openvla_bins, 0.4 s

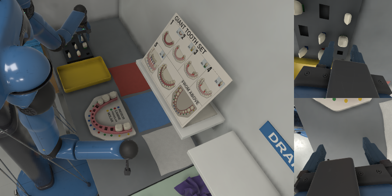R -119 259 1173, -22 25 94, 94 -21 27, 94. L -426 -396 1659, -11 57 81, 90 -30 33, 42. Base. Camera 1252, 10 -57 -81

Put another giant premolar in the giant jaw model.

128 128 128 128 128 128 255 128 131 131 128 128 128 115 128 128 128
